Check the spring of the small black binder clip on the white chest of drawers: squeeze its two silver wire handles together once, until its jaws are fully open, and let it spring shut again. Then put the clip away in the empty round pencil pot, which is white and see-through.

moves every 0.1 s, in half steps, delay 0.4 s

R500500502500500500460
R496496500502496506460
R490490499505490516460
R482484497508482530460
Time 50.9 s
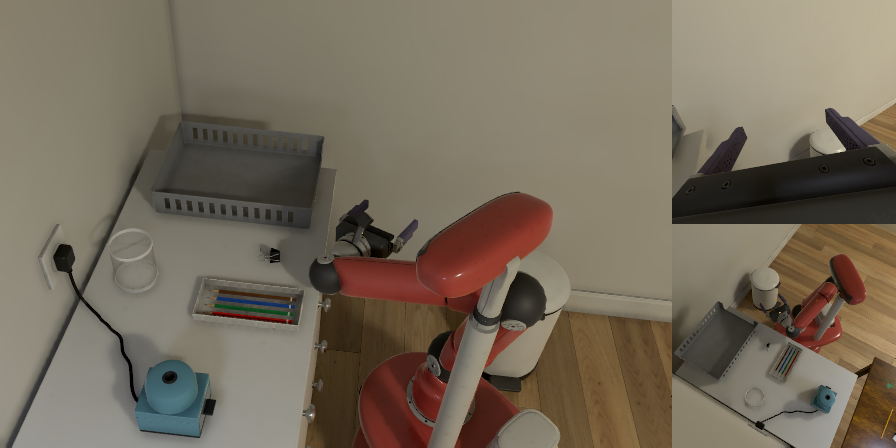C543 R546744518556507582583491444110e595725446

R472478496509476542466e536506496
R464474494509470551500e544506503
R457474493506468560500e548506505
R453474491502468564500e546510499
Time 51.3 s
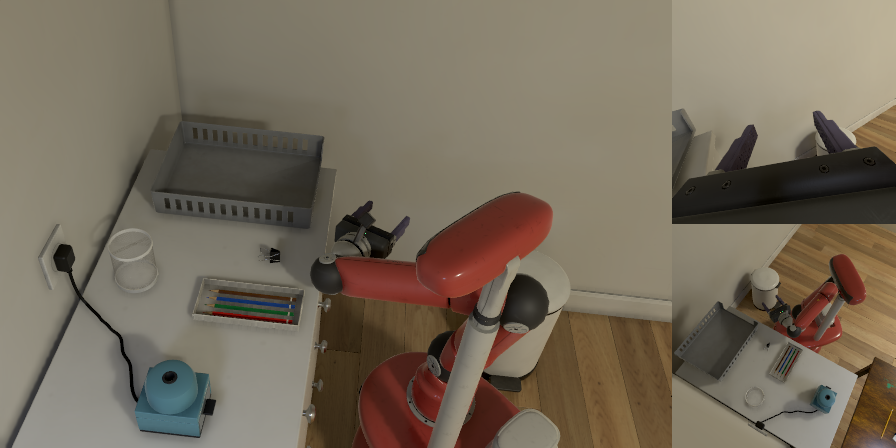C543 R544743518550510586587502450064e598726443

R453476491496468564500e544512495
R451478489492470565500
R451478487486472565500
R449482485480472563500
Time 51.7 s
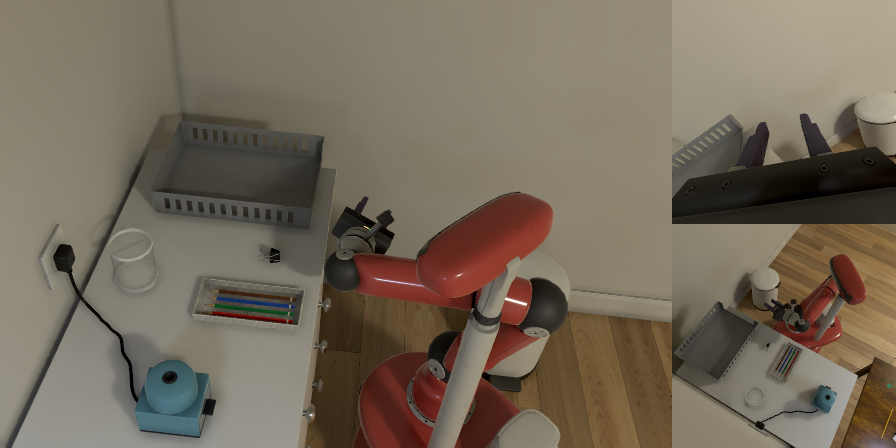C543 R535737516523521595586541470045e607727444

R451484485474474562500
R449488483468476560500
R449490481462478557500
R449494479455480553500
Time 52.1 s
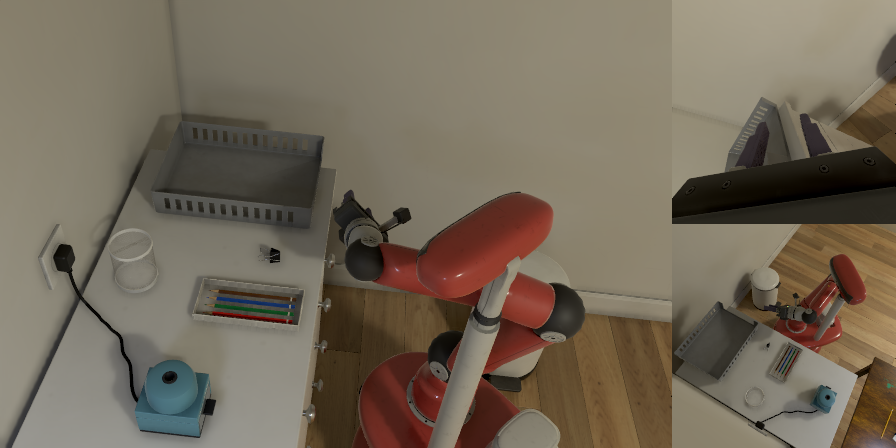C543 R525733513490533594563575480045e615729444

R449496479449482550500
R446500478445484544500
R446502476440486538500
R446508476436488530500
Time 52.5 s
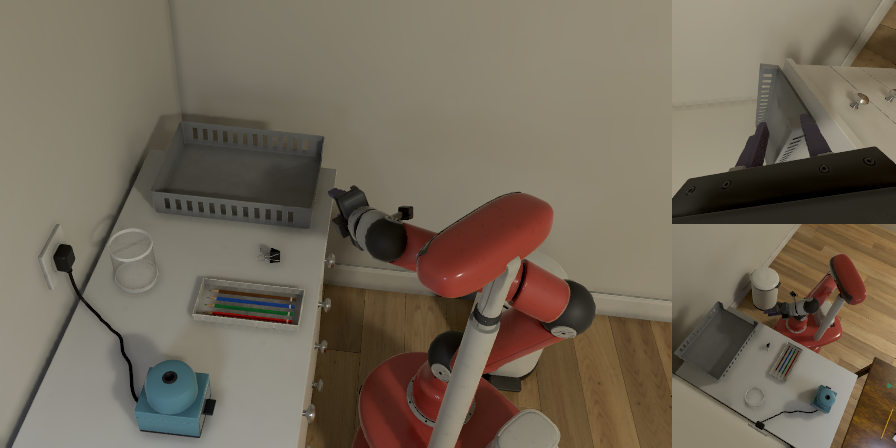C543 R514731509459546579533588465045e620729448

R448512473433490525500
R448518471431494515500
R448522469428496507500
R448528471432498499500
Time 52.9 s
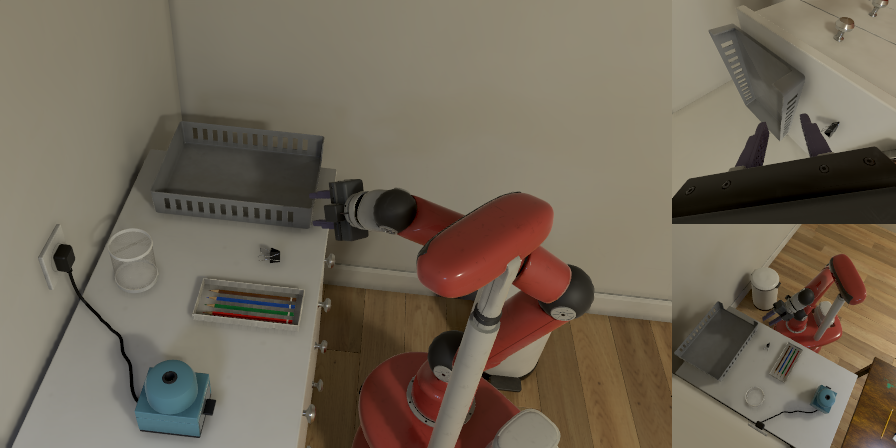C543 R501731502436561546513568428045e619727457

R452532473437502490500
R460530475447502486500
R471524482461502487500
R485514489477502492500
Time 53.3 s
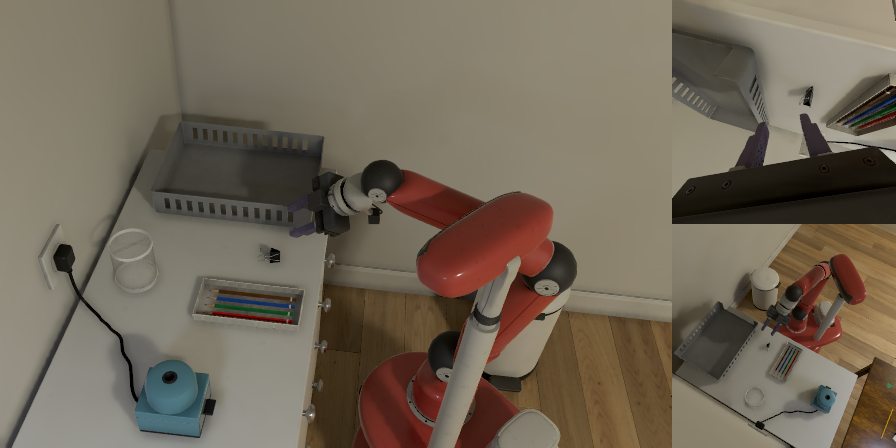C543 R492736497433572515512531406045e610722467

hold
hold
R502498500500500500500
hold
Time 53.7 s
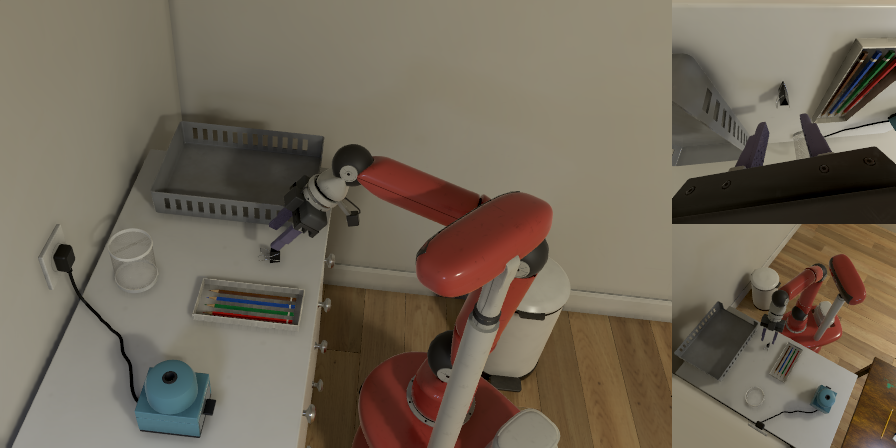C543 R485741492440580494512501401045e600720472

R500500502500500500494
R498506502
R492514501500502500500
R484524499500504500500
R478534501500506500500
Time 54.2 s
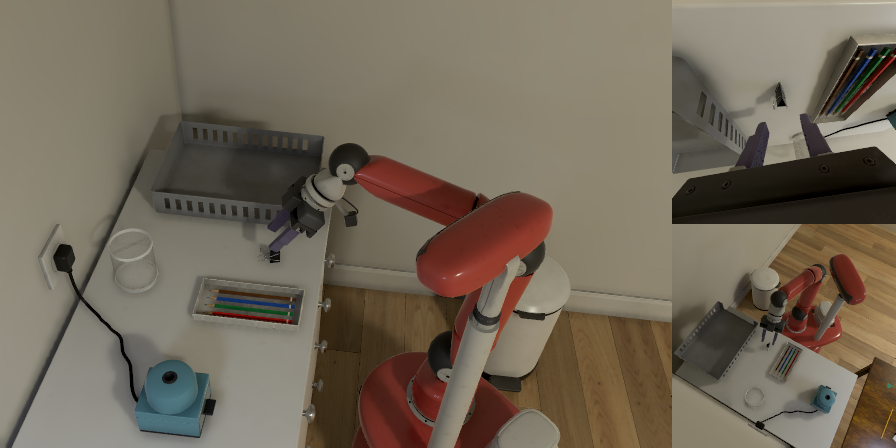C543 R485741492440580493511500401039e599720472

R480534503
R484526501500504500500
R490516501
hold
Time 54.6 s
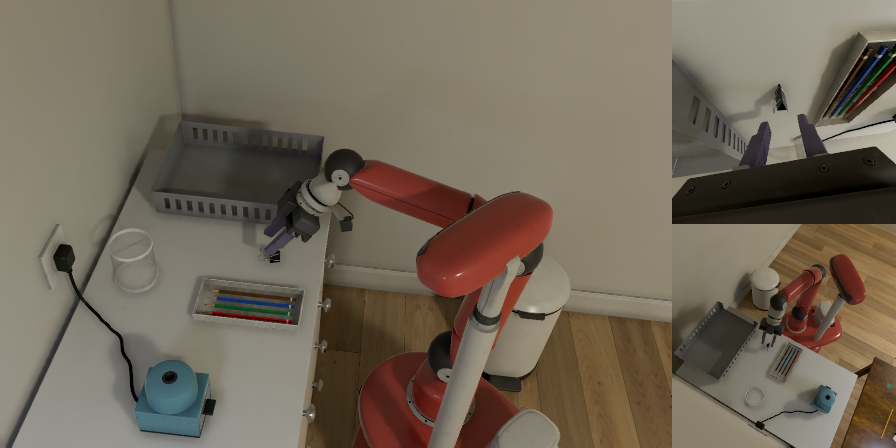C543 R481746492440580495509500400039e598720472

hold
R502498500
hold
hold
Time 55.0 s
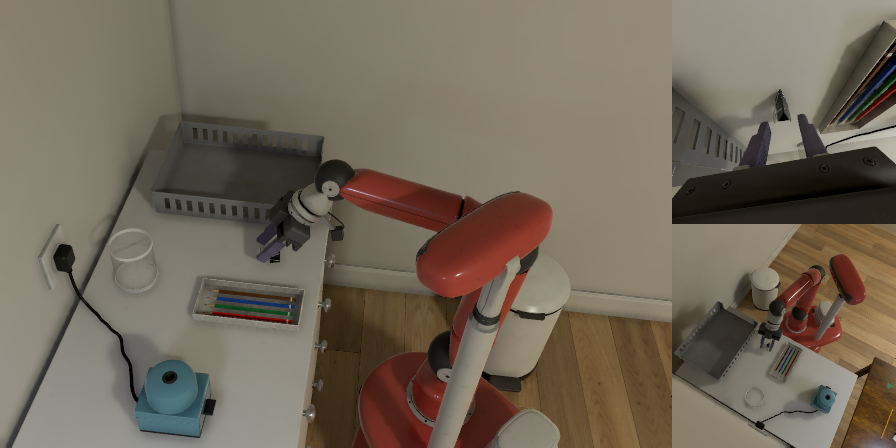C543 R479750492440580496507500400039e596720473

hold
R502498502
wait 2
R502500500500500500495
R498504500500504500500
R494510500500508500500
R492514501500510500500
R492514501500508500500
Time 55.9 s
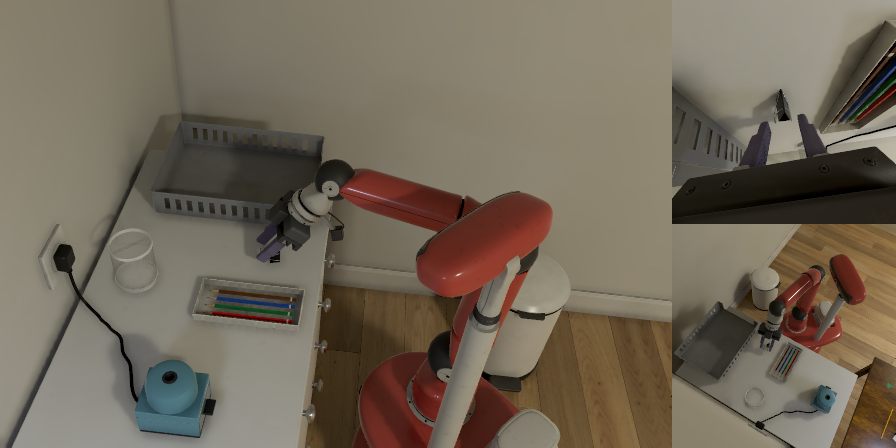C543 R479750492440580496507500400034e597720473

hold
R500502502500502502500
hold
R502498502500500500494
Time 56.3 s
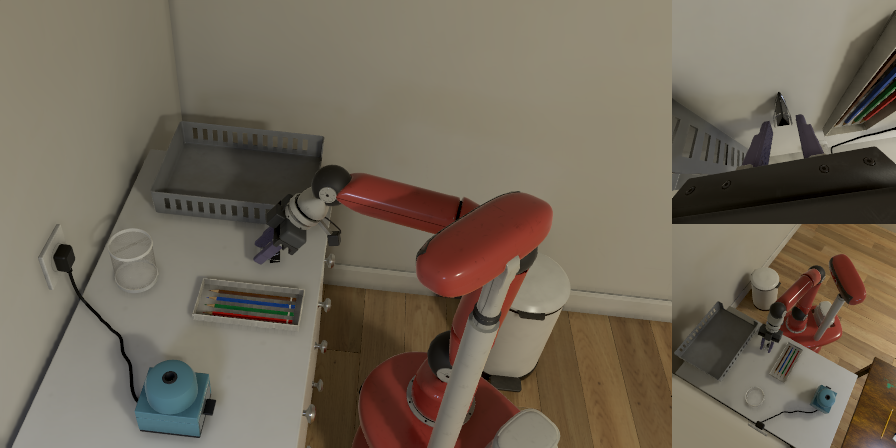C543 R477753492440580499501500400034e596720472

hold
R502498500500500500494
R502498500
R502498500500500500494
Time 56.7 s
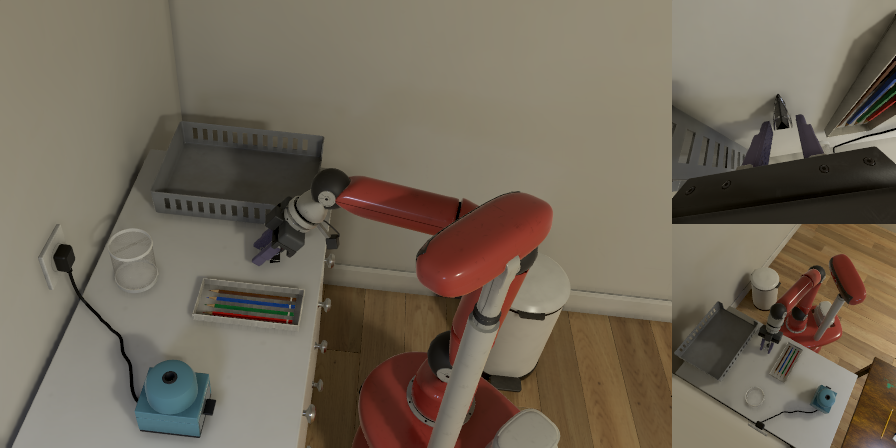C543 R477753492440580500501500400028e596720472

hold
R502500500500500500494
hold
R502498502500500500494
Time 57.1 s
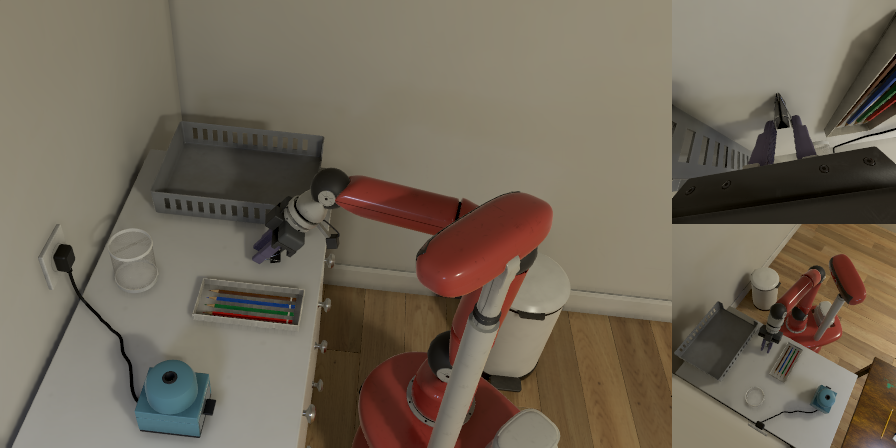C543 R477753492440580500501500400019e596720472

hold
hold
R500498500500500500496
R500498500500500500496
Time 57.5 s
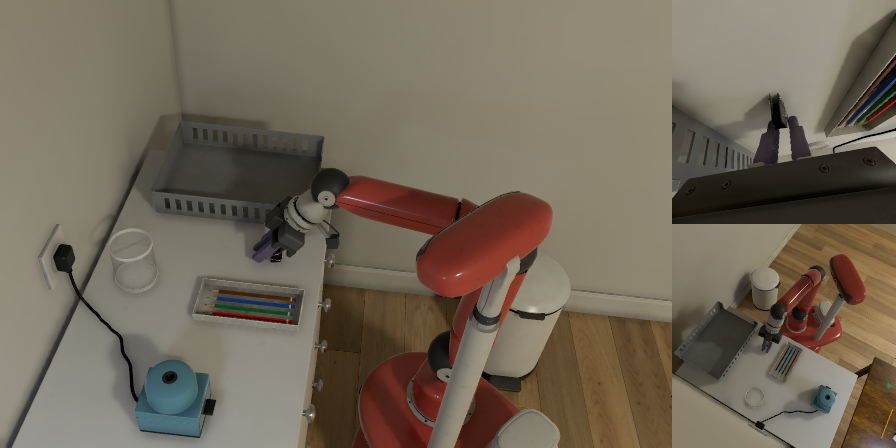C543 R477753492440580500501500400013e596720472

R502500500500500502497
hold
R502500500500500500497
R500500500500500500527
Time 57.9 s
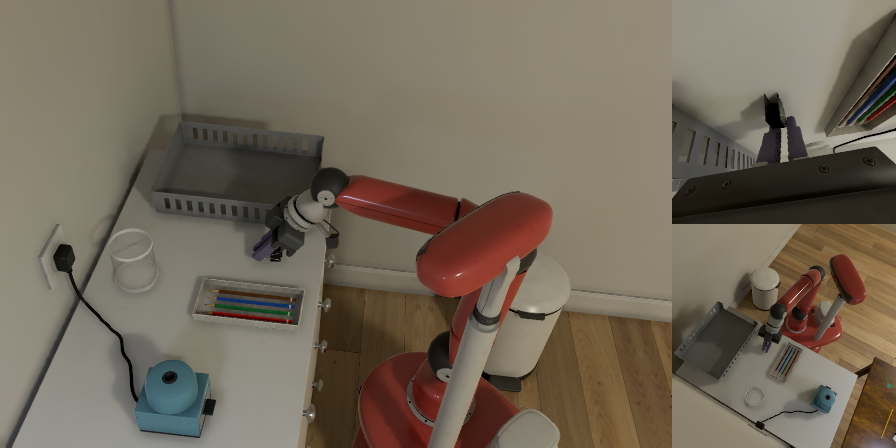C543 R477753492440580500501500400010e596719472

hold
hold
hold
hold
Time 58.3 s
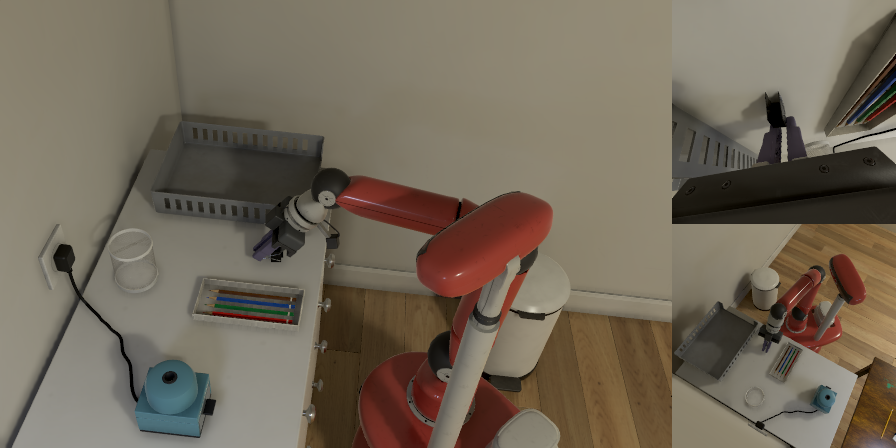C543 R477753492440580500501500400009e596720472

R502498502
hold
hold
hold
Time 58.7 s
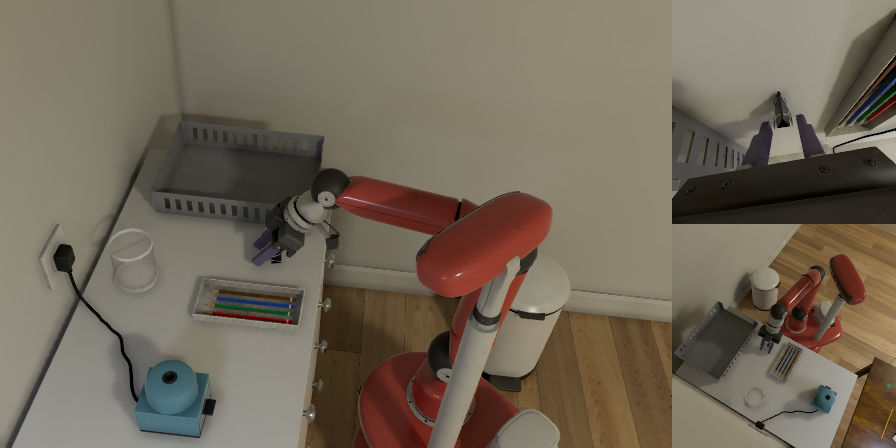C543 R477753492440580500501500400036e596720472

R508496499498504500497
R516490499498508500500
R524486498500512500500
R528484498500516498497
R526484496500514498500
R518488497500512500497
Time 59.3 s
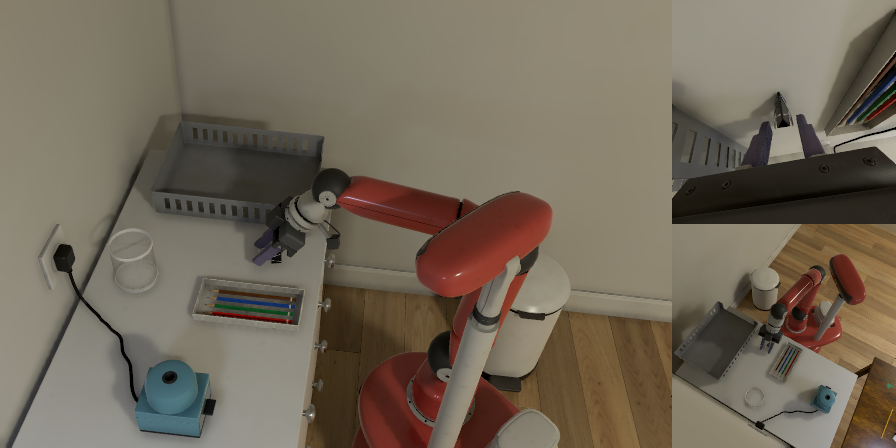C543 R478752492439580501498499400033e597720472

R510494499
hold
R502498502
R502498502500500500497
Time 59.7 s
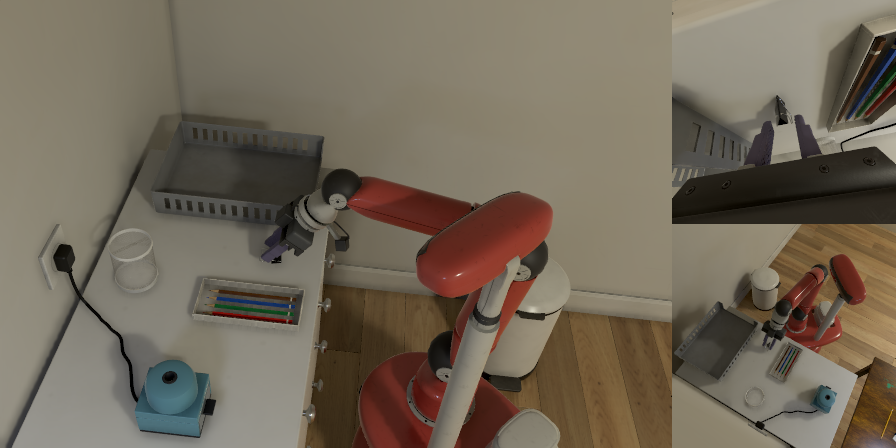C543 R483749492440580507487500401027e601720469

hold
R502500502500500500497
hold
R500500500500500500497
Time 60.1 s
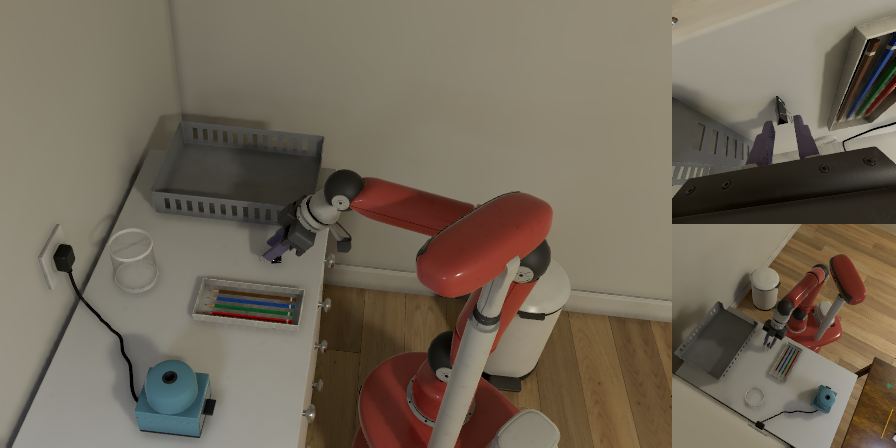C543 R483749492440580508487500401024e602720469

hold
R502498500500500500497
R502498502
R502498502500500500497
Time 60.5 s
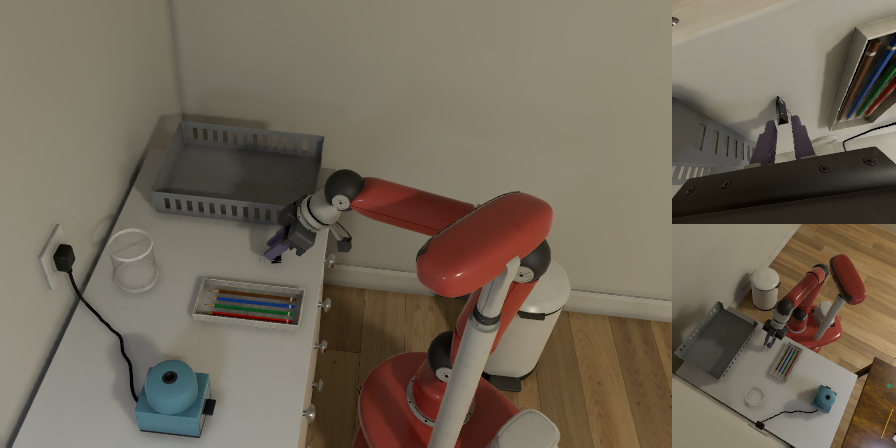C543 R483749492441580508487500401018e601720469

hold
R502500500500500500497
hold
hold
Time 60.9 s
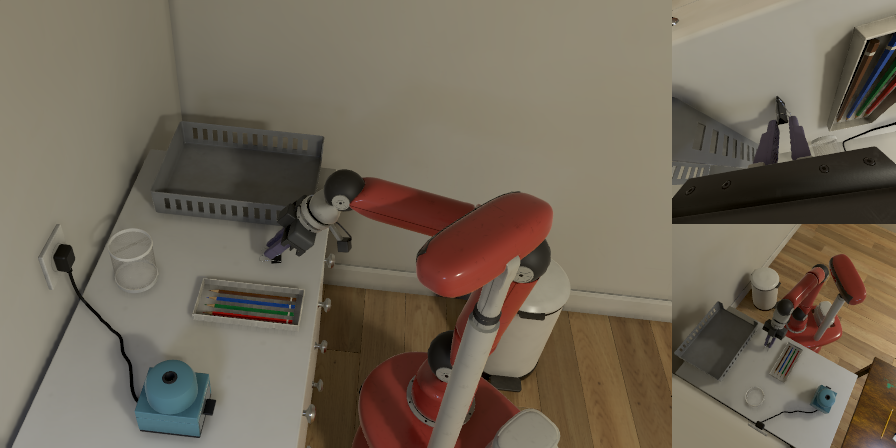C543 R483749492441580508487500401014e601720469

hold
R500494502
R500482502e498482502
R500464502e500464502
R502450500e500454502
R502446500e498456502
R502448500e498458500
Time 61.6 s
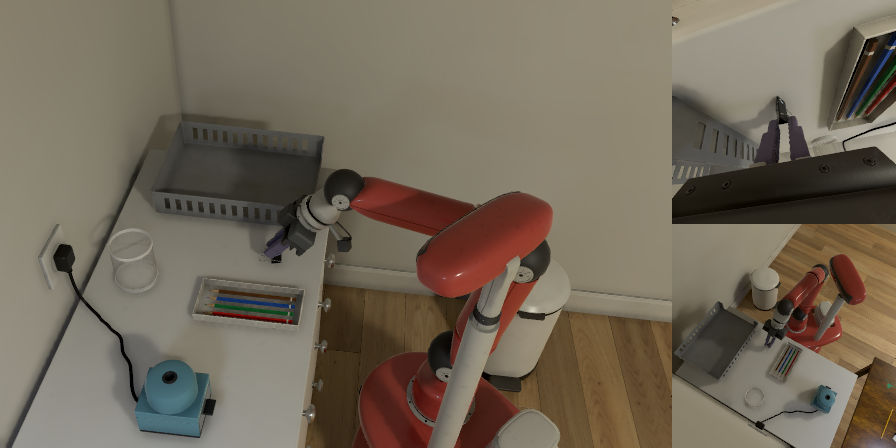C543 R483748492441580508487500401014e601719469

R500456502e498458500
R502470502e502458500
R502486502e502472500
R502496500
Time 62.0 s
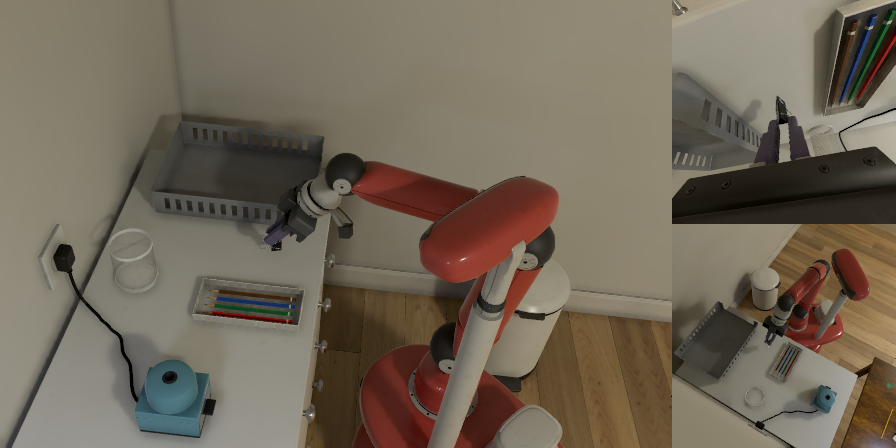C543 R483737492441580508487500401014e601710469

hold
hold
hold
R482490497
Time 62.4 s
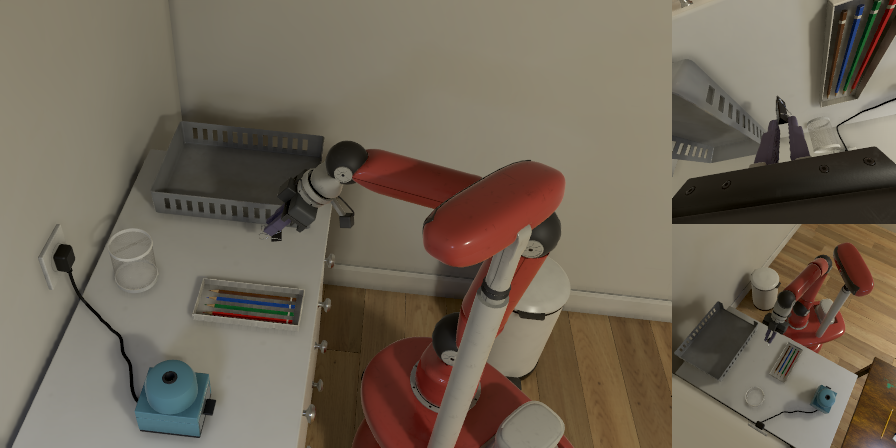C543 R483733492441580508487500401014e602704469

R459480493500498502500
R433470486500496502500
R417462484498496502500
R402462481498494502500
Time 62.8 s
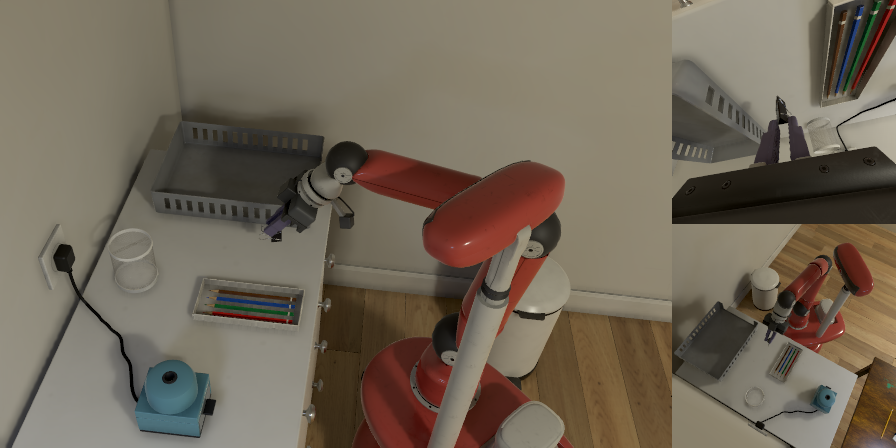C543 R482732491441580508487500401014e600704470

R396466479500494504500
R392472479500494504500
R392476479500494504500
R392482477500494504500
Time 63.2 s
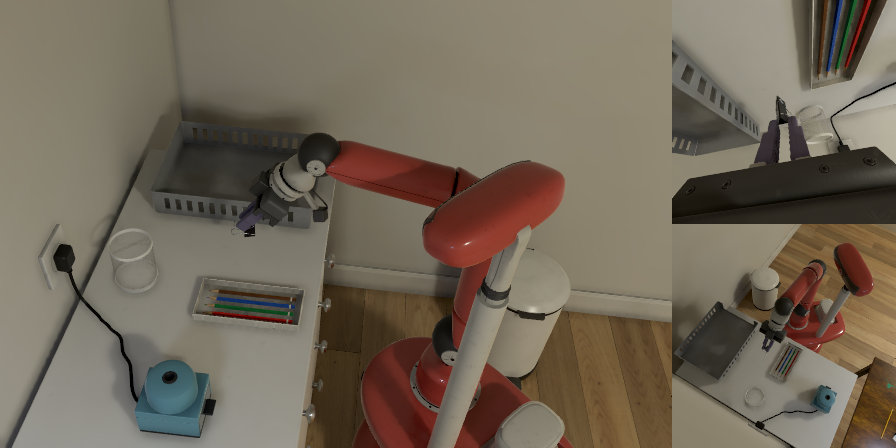C543 R462725487440580505491499400014e584703476

R392488477500494506500
R392494477500494506500
R398496479500494506500
R421496481500494504500
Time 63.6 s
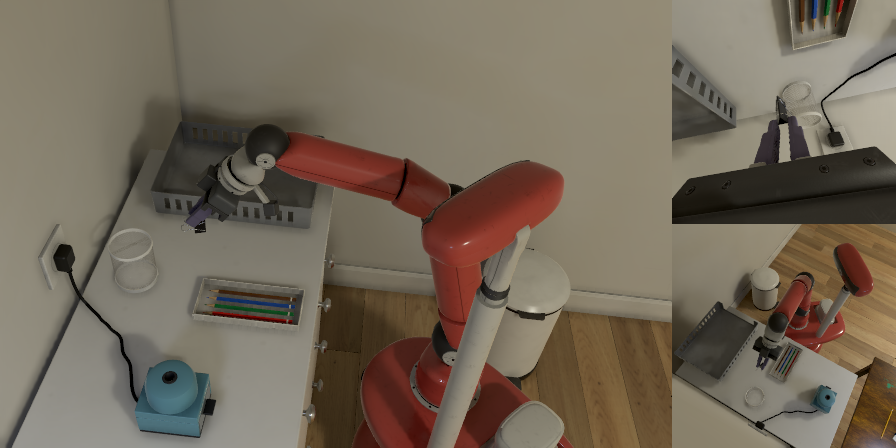C543 R439721483438578503495499400014e559707482

R445498488
R474496494
hold
hold
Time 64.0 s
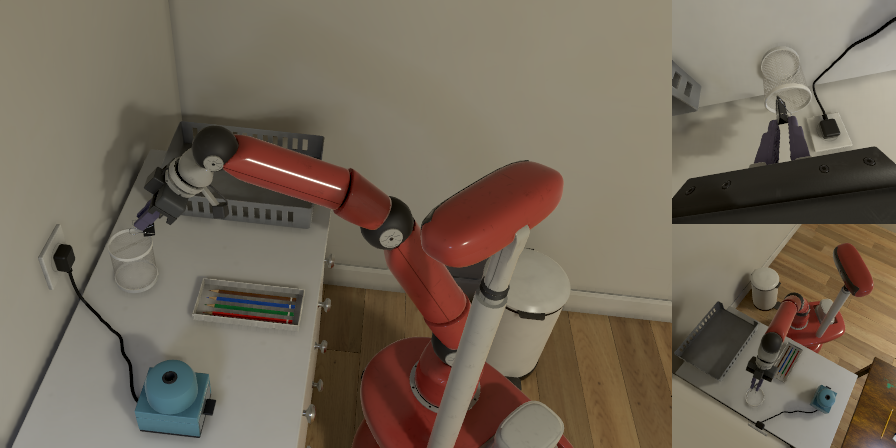C543 R420721478436577500499499400014e534720482

R504498500
R502502500
R504512498500500498500
R506524498500500494500
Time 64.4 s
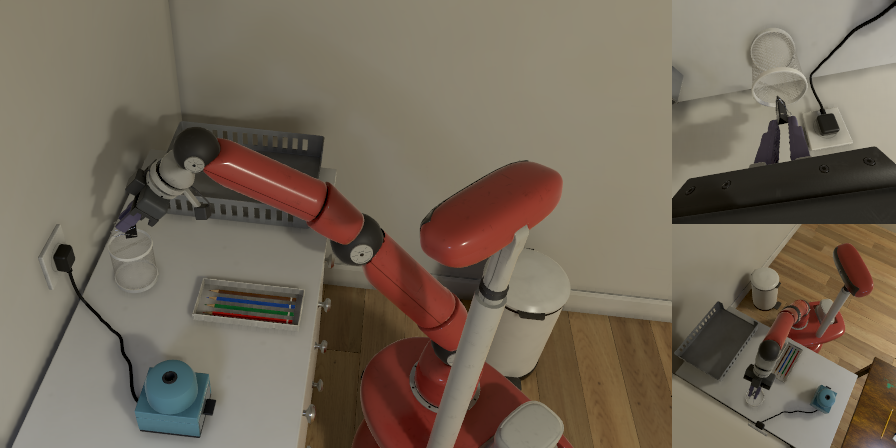C543 R418720478436577500499499400014e527725480

R508538497501498490500
R508550497501498486500
R504556498501500484500
R498558498501500484500
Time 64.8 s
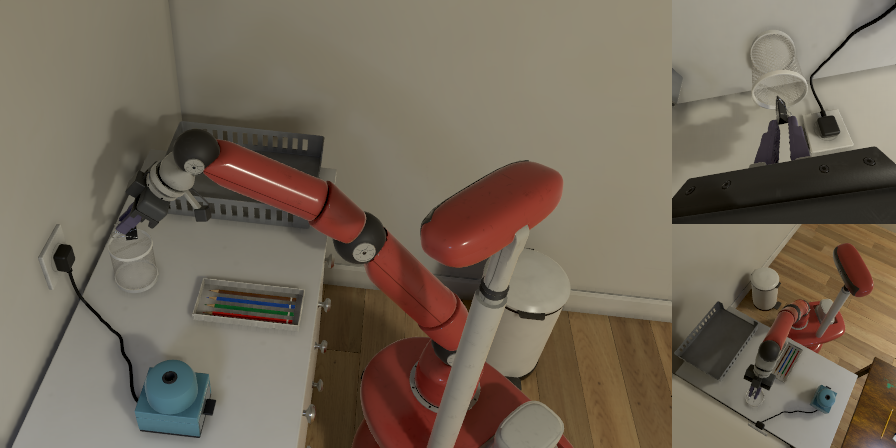C543 R418723478437578500499499400014e528724481

R494554498501500484500
R494548500499500486500
R496542500499500486500
R498536500499500488500
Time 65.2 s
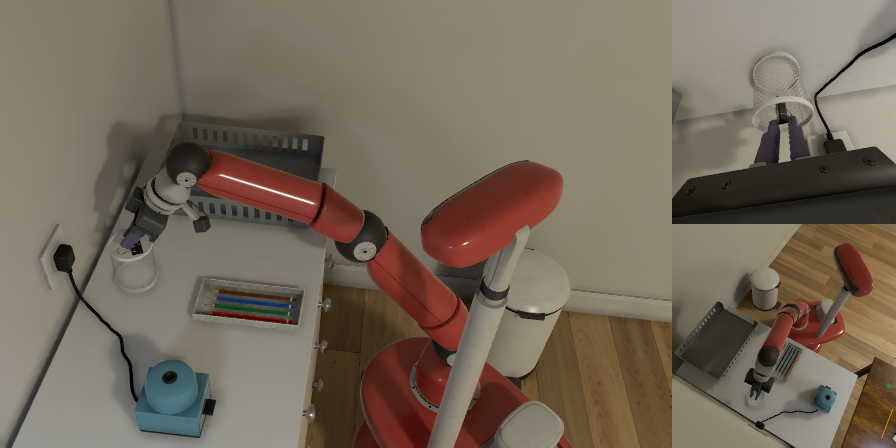C543 R417736477448585500500500400014e527725481

R498528498499500492500
R500518500500500494500
R502508500
hold
